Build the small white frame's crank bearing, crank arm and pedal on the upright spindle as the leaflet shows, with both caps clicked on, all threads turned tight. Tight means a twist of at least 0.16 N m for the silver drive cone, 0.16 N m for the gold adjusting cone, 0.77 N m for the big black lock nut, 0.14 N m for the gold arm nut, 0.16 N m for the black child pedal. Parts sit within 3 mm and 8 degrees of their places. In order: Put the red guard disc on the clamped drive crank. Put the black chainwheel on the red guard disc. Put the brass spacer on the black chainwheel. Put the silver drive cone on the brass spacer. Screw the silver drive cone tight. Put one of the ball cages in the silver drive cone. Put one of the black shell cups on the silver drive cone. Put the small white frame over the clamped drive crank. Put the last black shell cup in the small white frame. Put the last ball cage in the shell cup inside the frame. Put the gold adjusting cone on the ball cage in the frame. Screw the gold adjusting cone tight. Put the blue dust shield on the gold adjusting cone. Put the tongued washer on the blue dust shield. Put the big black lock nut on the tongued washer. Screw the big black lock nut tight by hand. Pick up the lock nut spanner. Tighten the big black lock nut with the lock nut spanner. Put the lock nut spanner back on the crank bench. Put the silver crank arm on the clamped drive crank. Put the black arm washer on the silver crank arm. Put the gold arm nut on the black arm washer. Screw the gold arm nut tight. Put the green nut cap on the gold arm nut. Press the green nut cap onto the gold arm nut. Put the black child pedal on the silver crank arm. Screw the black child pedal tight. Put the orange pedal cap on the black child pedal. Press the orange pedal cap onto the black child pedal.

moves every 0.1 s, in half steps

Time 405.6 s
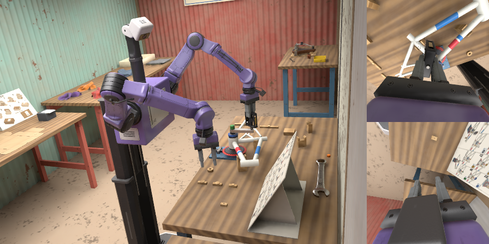C520 R500664557500600500600500504039e424572551 L568671695500600499415500448021e506564720

L498500499500510500500e497498488
L500500500500526500500e498498486
L498500499500554500500
L498500499500586500500
L498500499500614500500e513516555
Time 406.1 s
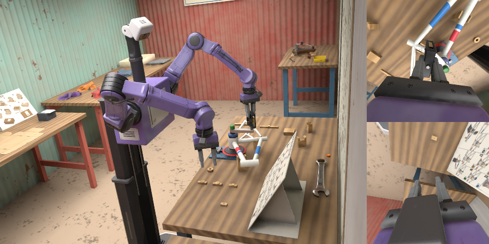C520 R500664557500600500600500504039e424572551 L568671695500600500401500485021e506565720

L498500499500628500500
L497500500500634500500e517528571
L497500500500636500500
L497500500500638500500e518538569
L497500500499638502500
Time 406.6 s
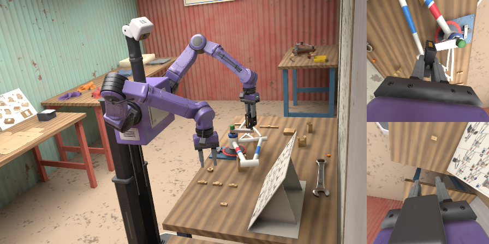C520 R500664557500600500600500504039e424572551 L568671694500600500440500580021e509571735

L497500500499638502500
L496500502499638502500e515548557
L496500502499638502500
L496500502499636502500e511552551
L495500504499636502500
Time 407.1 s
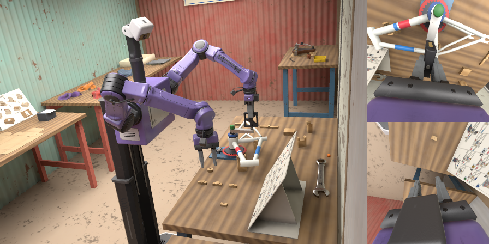C520 R500664557500600500600500504039e424572551 L568671694500600500544500590021e513581747

L495500504500636500500
L495500504500638500500e509546534
L496500505500638500500
L496500505500638500500
L496500505502636501500e506540522
